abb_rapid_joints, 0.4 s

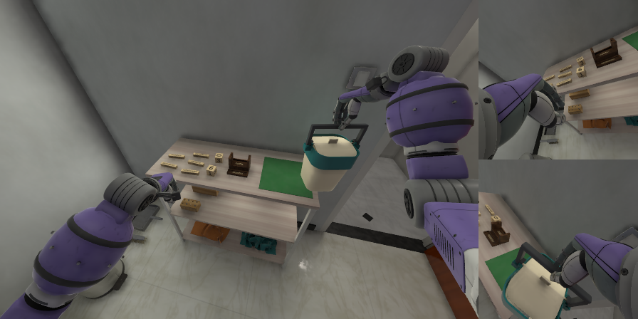R joints 63 44 0 81 45 -96 -5, 541 -440 409, 1 3 -100, 100 0 1, 9, tips 16 32 124, 20 58 126, 4 56 125, -13 53 122. L joints 36 31 -31 116 14 -80 40, 492 144 220, 13 -3 -99, -99 1 -13, 13, tips 15 -33 124, 24 -61 125, 6 -61 125, -10 -40 66. Torso joints 517. Base. Head -11 40. Camera 115 -15 672, 75 -14 -65, -18 -98 0
T_ROB_R: MoveAbsJ [63.0,44.5,0.0,81.3,44.8,-96.4,-4.7], vmax, fine, tool0;
T_ROB_R: g_MoveTo 9.3;
T_ROB_R: Set_thumb [16.1,32.3,124.1];
T_ROB_R: Set_index [20.0,57.7,125.5];
T_ROB_R: Set_middle [3.5,55.6,124.7];
T_ROB_R: Set_ring [-12.6,53.0,121.6];
T_ROB_L: MoveAbsJ [35.9,30.7,-31.4,116.1,14.1,-80.3,39.7], vmax, fine, tool0;
T_ROB_L: g_MoveTo 12.9;
T_ROB_L: Set_thumb [14.8,-32.8,124.1];
T_ROB_L: Set_index [24.1,-60.6,125.4];
T_ROB_L: Set_middle [6.4,-60.7,125.0];
T_ROB_L: Set_ring [-9.8,-40.3,66.1];
Set_torso [516.6];
Set_base [0.0,0.0,0.0];
Set_head [-10.6,40.1];

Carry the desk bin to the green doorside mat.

T_ROB_R: MoveAbsJ [62.9,44.6,0.1,81.7,44.9,-96.6,-4.5], vmax, fine, tool0;
T_ROB_R: g_MoveTo 0.0;
T_ROB_R: Set_thumb [17.0,70.4,105.2];
T_ROB_R: Set_index [19.4,34.0,114.1];
T_ROB_R: Set_middle [4.9,45.3,119.0];
T_ROB_R: Set_ring [-12.1,47.4,119.3];
T_ROB_L: MoveAbsJ [35.7,30.8,-31.4,116.4,14.1,-80.4,39.8], vmax, fine, tool0;
T_ROB_L: g_MoveTo 13.3;
T_ROB_L: Set_thumb [14.7,-33.0,124.0];
T_ROB_L: Set_index [24.0,-61.3,125.3];
T_ROB_L: Set_ring [-9.8,-40.6,66.0];
Set_base [12.7,3.3,0.4];
